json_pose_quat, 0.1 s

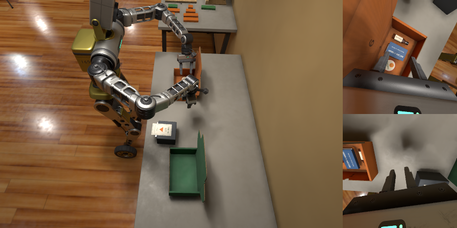R 495 -192 148, 1 6 -100, 25 -97 -6, 25. L 483 63 153, 4 -43 -90, -96 -25 8, 56. Base. Camera 402 -887 1117, 0 54 -84, 100 3 1
{"right": {"position": [0.495, -0.192, 0.148], "rotation": [0.030, -0.992, -0.125, -0.010], "gripper": 0.025}, "left": {"position": [0.483, 0.063, 0.153], "rotation": [0.162, 0.777, -0.590, 0.148], "gripper": 0.056}, "base": [0.000, 0.000, 0.000]}

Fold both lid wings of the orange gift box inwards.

{"right": {"position": [0.514, -0.179, 0.173], "rotation": [0.067, -0.949, -0.308, -0.028]}, "left": {"position": [0.480, 0.075, 0.213], "rotation": [0.130, 0.883, -0.441, 0.090], "gripper": 0.025}}
